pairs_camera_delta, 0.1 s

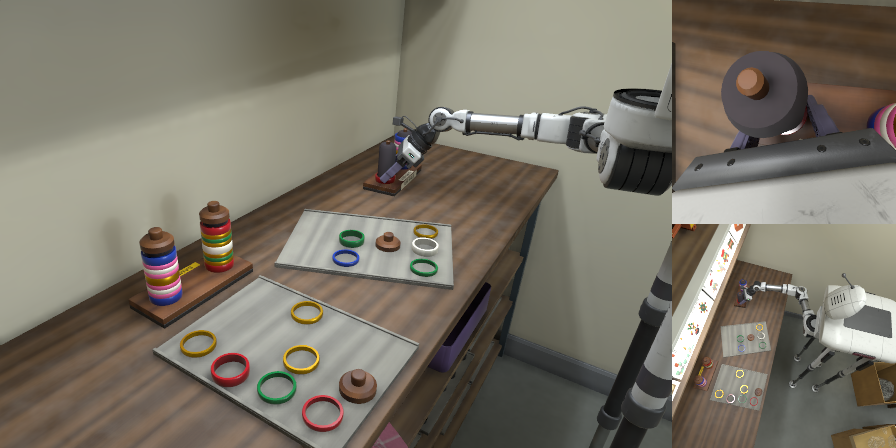R 145 -147 1439, -65 62 44, 15 -46 88, 58. Base. Camera 588, 3 -88 -47

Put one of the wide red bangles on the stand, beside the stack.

position x=+0 y=+0 z=+0 grip=+11 | base forward=+0 left=+0 turn_left=+0.0
